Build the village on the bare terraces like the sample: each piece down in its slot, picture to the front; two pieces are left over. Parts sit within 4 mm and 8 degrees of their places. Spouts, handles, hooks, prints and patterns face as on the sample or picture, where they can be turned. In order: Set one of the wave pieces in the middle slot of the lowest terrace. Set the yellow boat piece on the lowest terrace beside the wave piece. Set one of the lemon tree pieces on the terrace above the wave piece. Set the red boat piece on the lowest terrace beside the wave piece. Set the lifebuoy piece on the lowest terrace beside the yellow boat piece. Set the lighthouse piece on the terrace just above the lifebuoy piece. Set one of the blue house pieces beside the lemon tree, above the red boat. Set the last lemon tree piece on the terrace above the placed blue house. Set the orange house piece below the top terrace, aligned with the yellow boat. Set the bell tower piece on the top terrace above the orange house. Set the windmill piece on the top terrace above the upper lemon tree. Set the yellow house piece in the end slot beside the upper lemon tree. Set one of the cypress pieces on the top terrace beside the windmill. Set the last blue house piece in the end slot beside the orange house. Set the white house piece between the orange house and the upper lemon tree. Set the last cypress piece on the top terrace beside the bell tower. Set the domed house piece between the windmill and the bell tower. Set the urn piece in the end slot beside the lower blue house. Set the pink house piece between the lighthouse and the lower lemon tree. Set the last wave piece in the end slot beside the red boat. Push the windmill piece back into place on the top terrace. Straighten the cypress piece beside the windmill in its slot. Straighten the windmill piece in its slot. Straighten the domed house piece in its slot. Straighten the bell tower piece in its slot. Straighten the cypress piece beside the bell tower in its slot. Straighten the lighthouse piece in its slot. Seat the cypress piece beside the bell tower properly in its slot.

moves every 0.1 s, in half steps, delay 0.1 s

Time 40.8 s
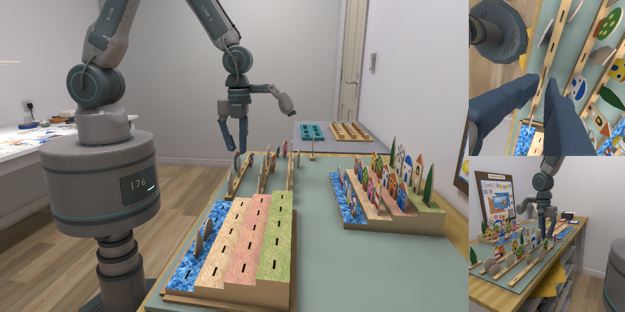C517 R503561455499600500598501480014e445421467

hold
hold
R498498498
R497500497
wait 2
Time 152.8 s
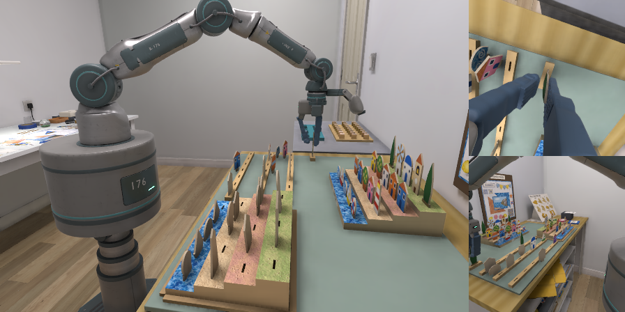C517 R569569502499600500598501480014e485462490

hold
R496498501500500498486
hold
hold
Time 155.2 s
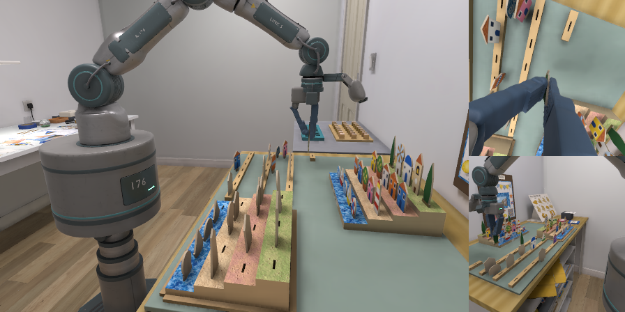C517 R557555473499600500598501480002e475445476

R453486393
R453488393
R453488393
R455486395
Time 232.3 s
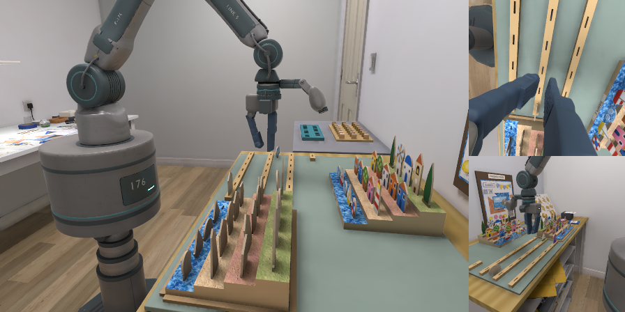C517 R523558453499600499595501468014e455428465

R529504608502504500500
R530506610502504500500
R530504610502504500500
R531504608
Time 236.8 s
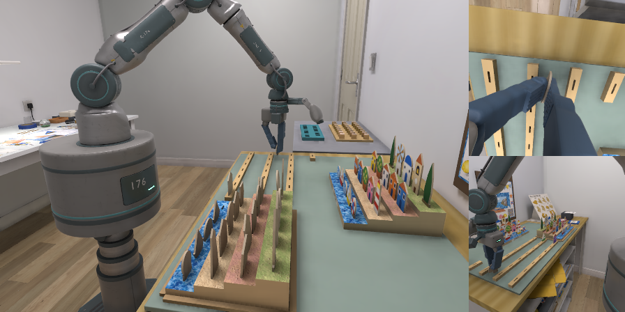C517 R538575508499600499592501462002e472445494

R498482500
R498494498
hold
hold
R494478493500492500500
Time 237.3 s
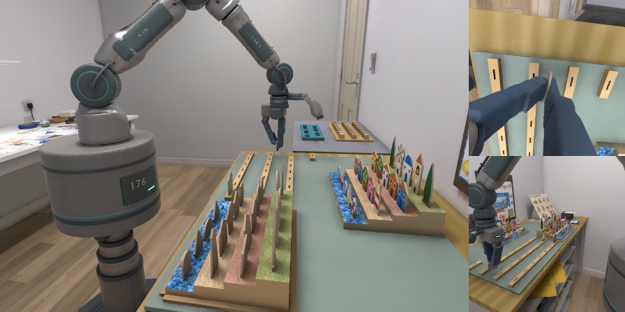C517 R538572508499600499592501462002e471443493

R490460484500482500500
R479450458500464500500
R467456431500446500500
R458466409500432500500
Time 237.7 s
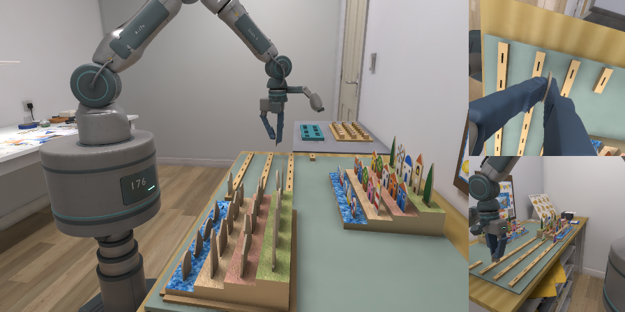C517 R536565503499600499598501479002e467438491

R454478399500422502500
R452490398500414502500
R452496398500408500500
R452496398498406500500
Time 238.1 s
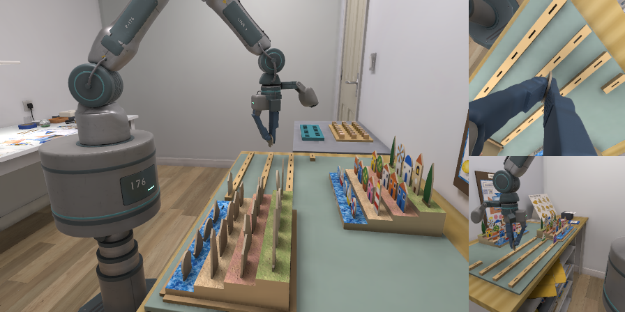C517 R527561483499600500594501535002e460431481

R450496400498404500500
R453496402498402500500
R455498403498402500500
R455496403498402500500
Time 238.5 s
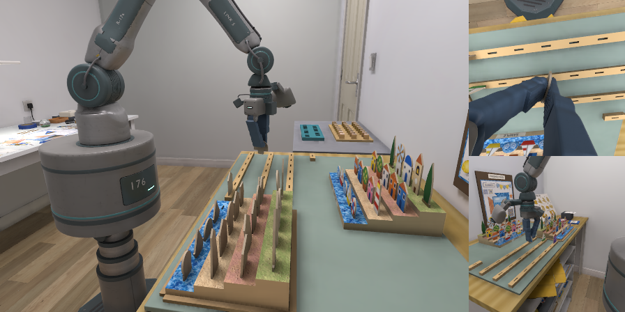C517 R518561462500600500550500586002e455427471

R455496405498402502500
R455496403498402502500
R455498403498402500500
R452498400498404500500
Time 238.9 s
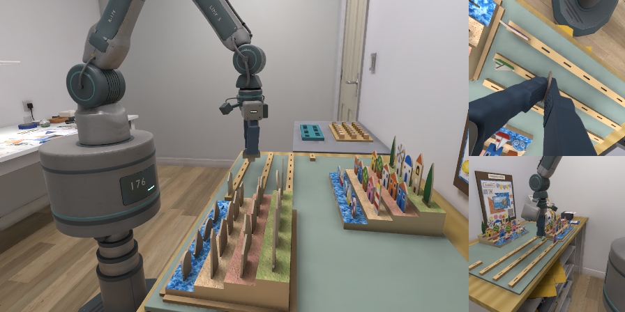C517 R509561443500600500484500599002e450425462

R450496398498404500500
R452496398498408502500
R452500398498412502500
R454508399498418500500
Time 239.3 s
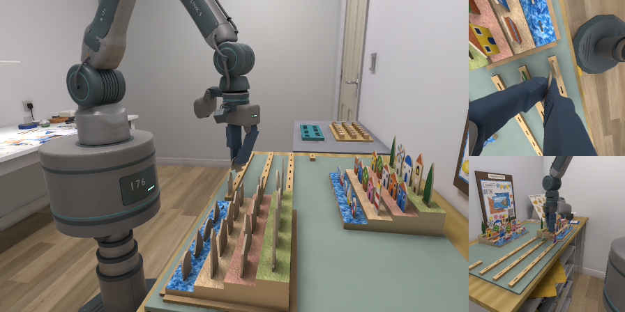C517 R500561422500600501426499568002e445424452

R455520403498426500500
R463536424498442500500
R474546446498460500500
R486546474498478500500
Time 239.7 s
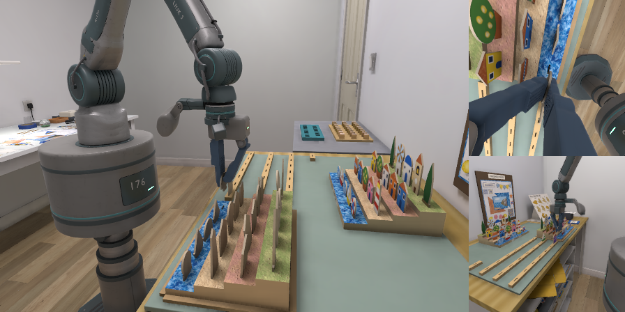C517 R492566405500600502404499526002e444427441

R496534491
R500518502
hold
R498498502
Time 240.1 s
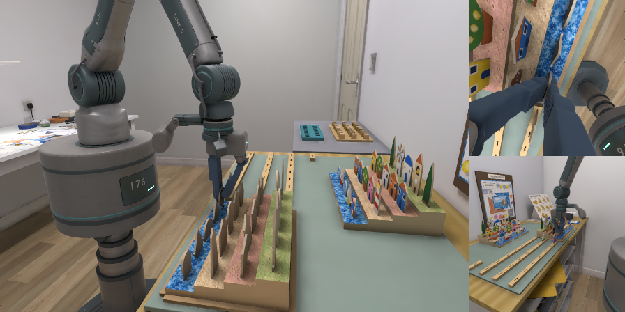C517 R491573402500600501402499520002e447431436

hold
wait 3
R501498504
hold
hold
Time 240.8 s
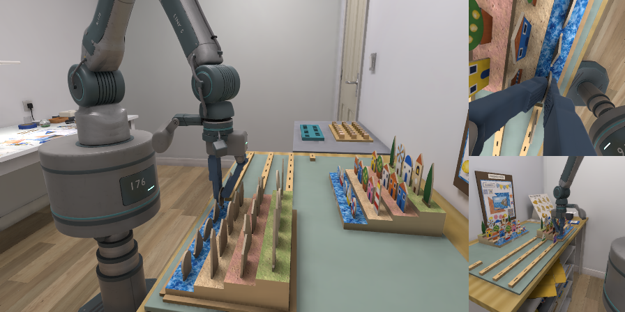C517 R491573402500600501402499520002e447431436

hold
R498500502
R498504502
R498510502
R498514500
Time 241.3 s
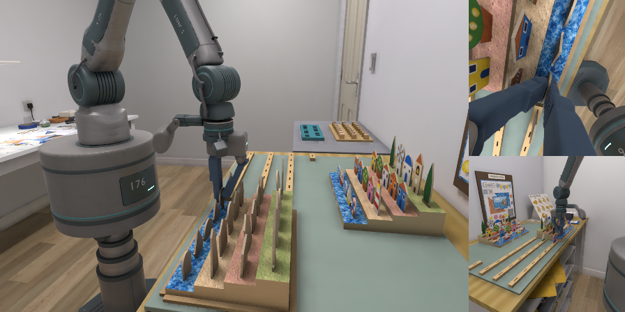C517 R491573403500600501402499520002e447432436

R498516500
R498514500
hold
R498500502
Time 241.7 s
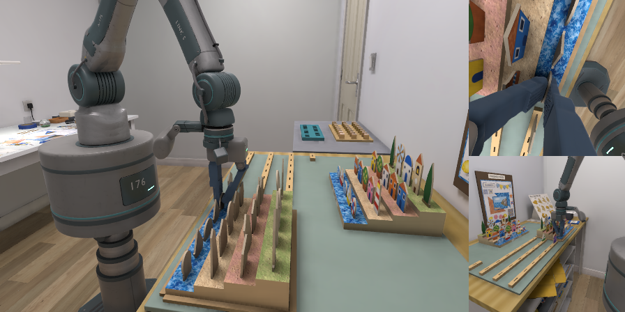C517 R491577403500600501402499520002e449434435

hold
hold
R498498502500500500510
R498498502500500500503
R497490503
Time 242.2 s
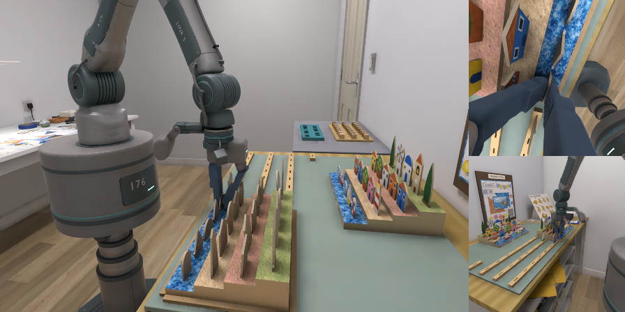C517 R491577403500600501402499520002e449434435

R496478501
R496456501
R497430503
R505420497500518500500
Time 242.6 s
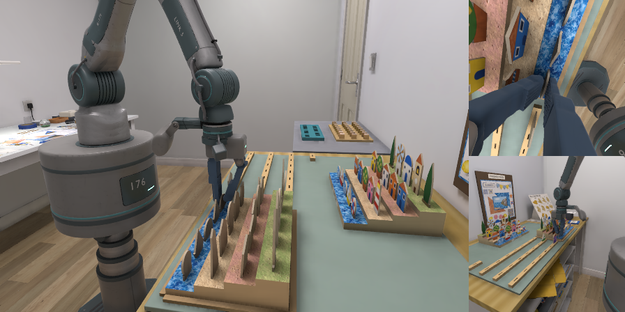C517 R490573403500600501402499520008e447431436

R518430490500552500500
R527448482500582502512
R530460479500596502500
R530468479500600500500
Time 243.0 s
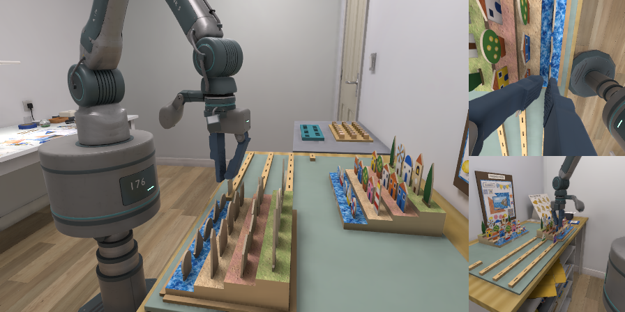C517 R494559401499600501413499550011e442426441

R531472481500600500500
R529474482502600500500
R529476482502602500500
R527476482500602500500
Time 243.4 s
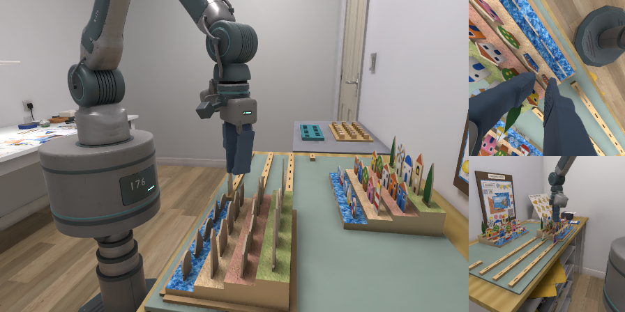C517 R500554396499600501467498594020e443428440

R527478482498600500500
R527480482498600500500
R527480482500600500500
R529478482500600498500
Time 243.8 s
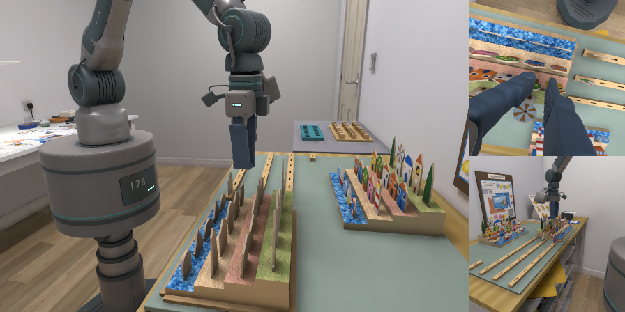C517 R506550392499600501537499593020e445429439

R528478480498600498500
R532478479498600500500
R534478476500602500500
R539480473498600498500
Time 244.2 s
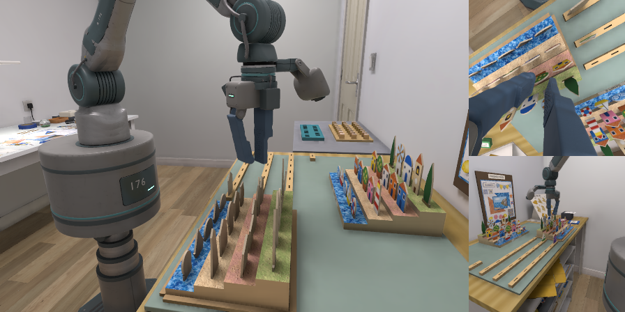C517 R512546388499600501589500546020e448432437

R541484471498594500500
R538494476498572500500
R525512484500536500500
R509518496
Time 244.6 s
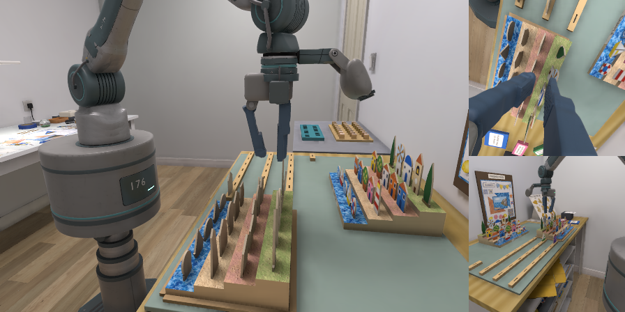C517 R520543382499600501599501484020e453437434

hold
R498500502498500498500
hold
hold
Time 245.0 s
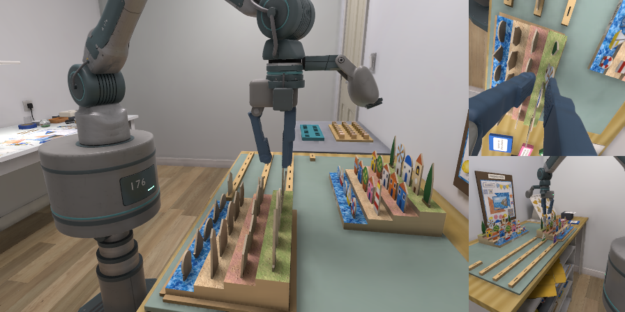C517 R522546381499600501598501479020e454439433

hold
R498508502500498500500
R498520502
R498532502
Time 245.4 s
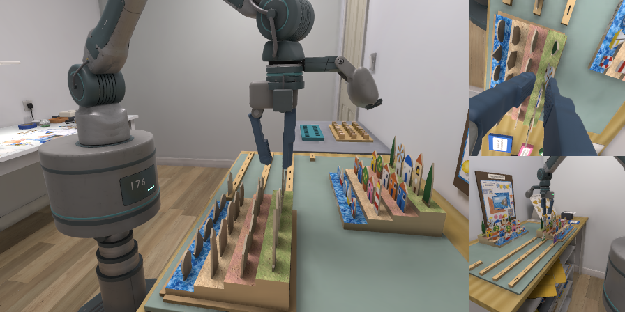C517 R522547381499600500598501480020e454439433

R498536502
R498546502
R500560502502500502492
R498566502
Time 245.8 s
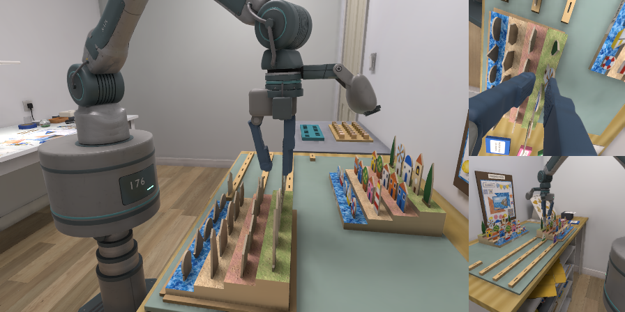C517 R522550381501600499598499480020e456440432

R498568502503500503480
hold
R497566503
R505504497500500500505
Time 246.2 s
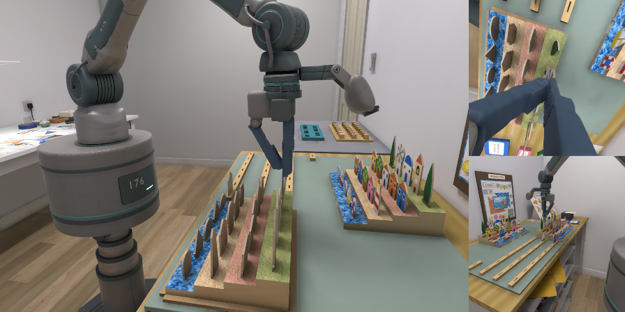C517 R522550381502600499598498480000e456441431

hold
R506504499
hold
hold
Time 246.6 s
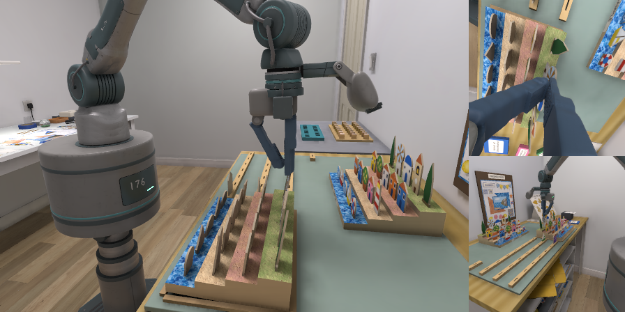C517 R523549380503600499598497480000e455440432

R499510504
R499508504
R498506502
R498504502
R498502502
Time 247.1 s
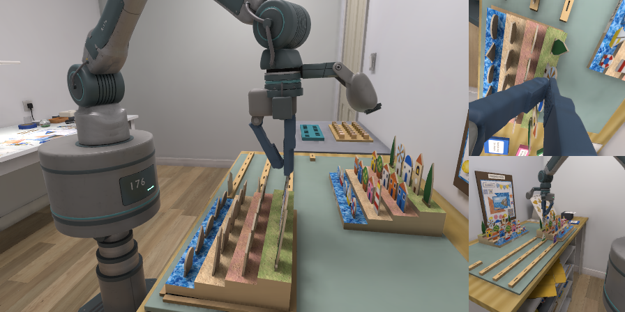C517 R523549381502600499598497480000e455440432

R498500502
R498500502
R497498503
hold
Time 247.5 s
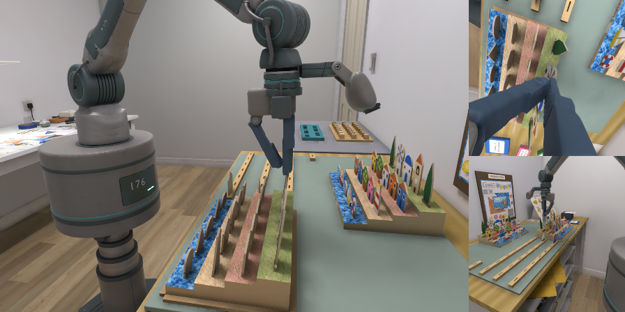C517 R522549381502600499598498480000e454439432

R498498502
hold
hold
hold
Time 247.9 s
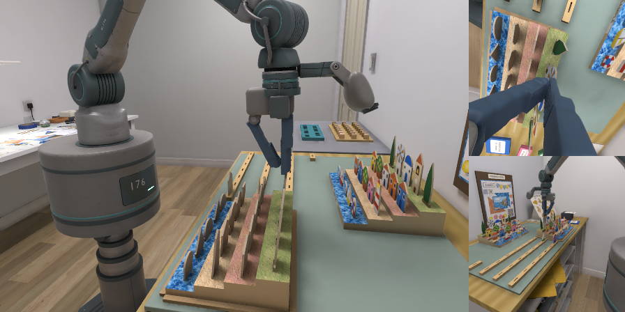C517 R521549381502600499598498480000e454439432

hold
hold
hold
hold
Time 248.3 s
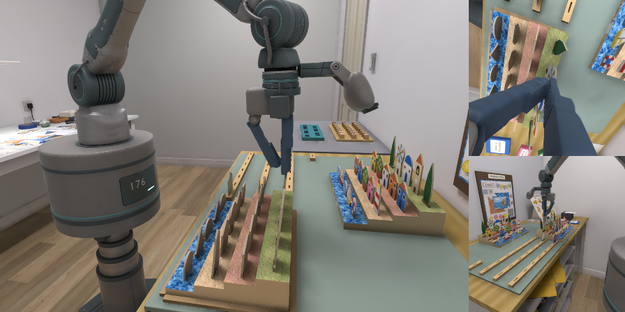C517 R521549381502600499598498480000e454439432

hold
hold
hold
hold
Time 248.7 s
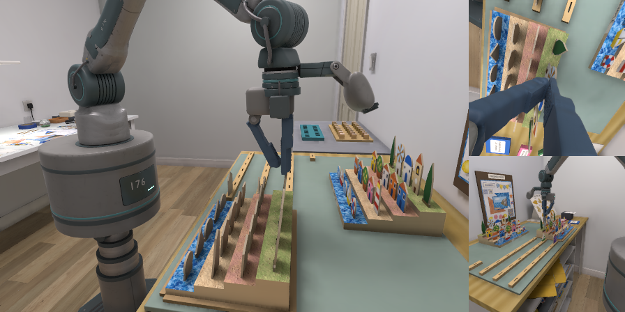C517 R521549381502600499598498480000e454439432

hold
hold
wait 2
R500498502500500500509
hold
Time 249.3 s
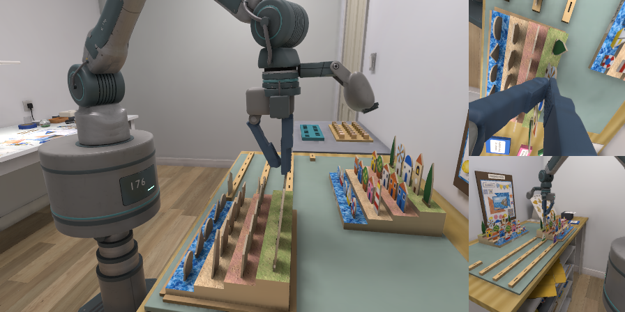C517 R521549381502600499598498480000e454439432

hold
R500500502
hold
hold
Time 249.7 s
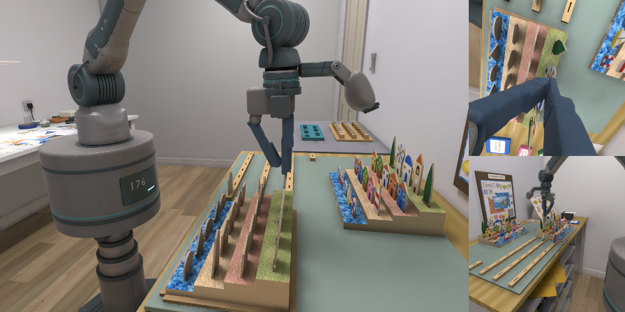C517 R522549381502600499598498480002e454439432

hold
R500500502
R502500502
hold
R500500502500500500506
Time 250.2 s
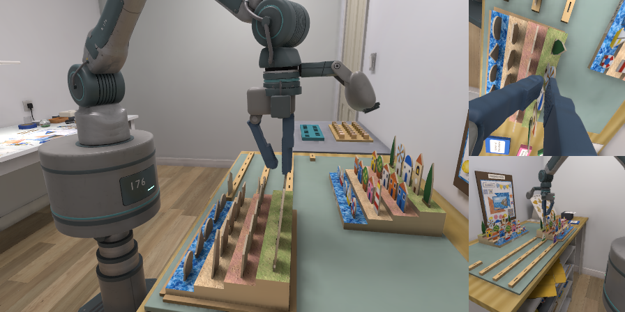C517 R522549381502600499598498480008e454439432

hold
hold
hold
R498492502
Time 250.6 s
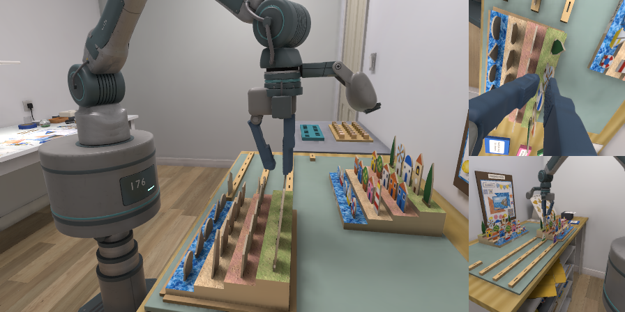C517 R522549381502600500598498480014e454439432

R502478502
R504452501
R502424502
R482412504500502500500
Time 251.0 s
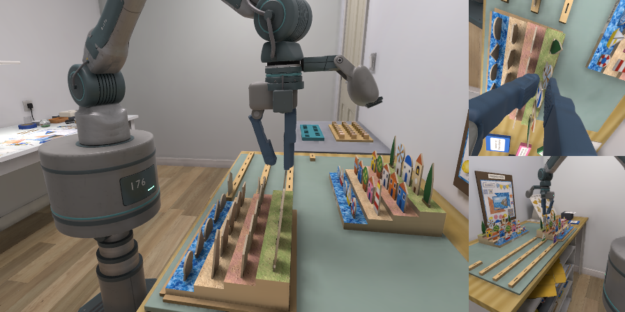C517 R523545381502600500598498480014e453438433

R449426509500508500500
R415448512500514500500
R395470516500520502500
R387482518502524502500
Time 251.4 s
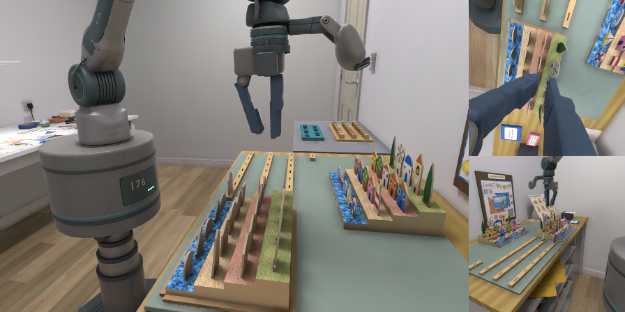C517 R514531382502600499597498475014e444429437

R385490518503526503500
R383490517501524504500
R385492516501522504500
R391492517500520502500
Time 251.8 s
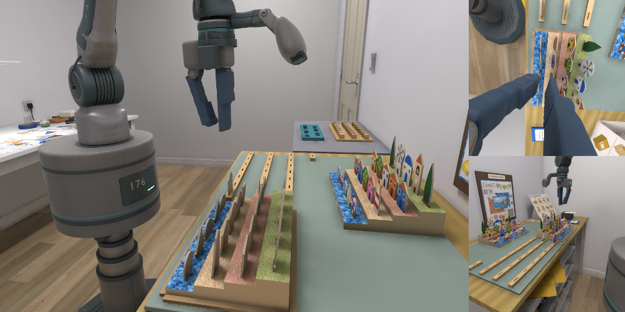C517 R491528385501600500591499459014e430420444

R405492516500518502500
R425494512501512504500
R447496509
R466498505
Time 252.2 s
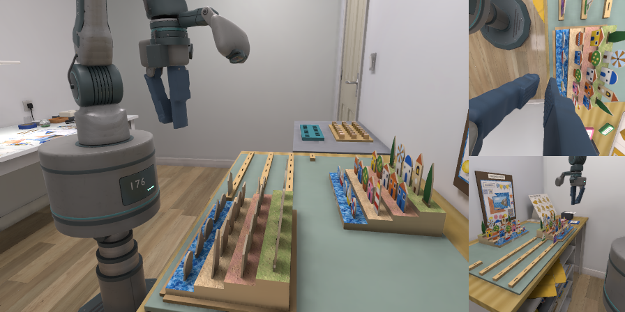C517 R471527388501600500585500448014e418414450

hold
R497496503500500500500
hold
hold
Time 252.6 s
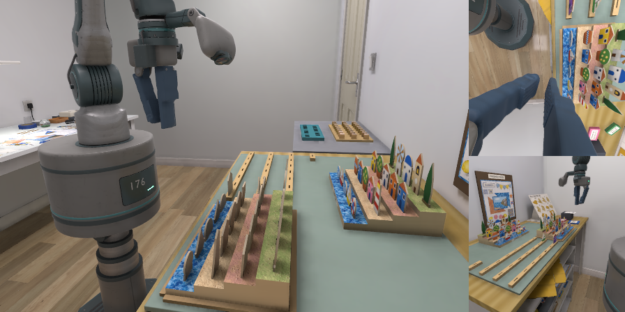C517 R467527388500600501585501448014e416413451

R515500505500498500506
R536504507
R561510509500494500500
R580514512500488500500
